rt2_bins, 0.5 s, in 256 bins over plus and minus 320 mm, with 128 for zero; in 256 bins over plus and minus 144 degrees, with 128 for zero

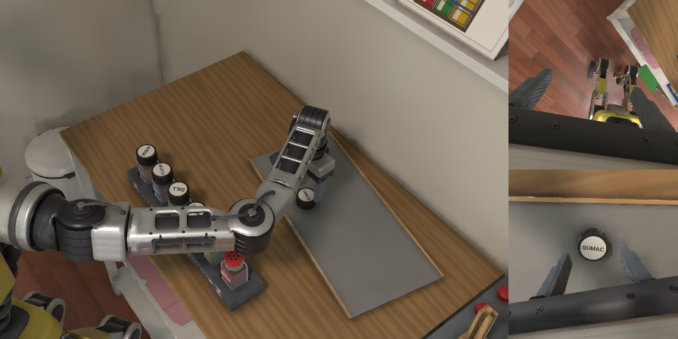R 446 -542 885, 0 0 -100, 54 84 0, 64. L 348 249 1169, 0 0 -100, 0 -100 0, 110. Base. Camera -479 -719 1973, 64 21 -74, 31 -95 0

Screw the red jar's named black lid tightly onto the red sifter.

0 128 128 116 128 128 128 107 128 128 128 128 128 128 0 128 128 128
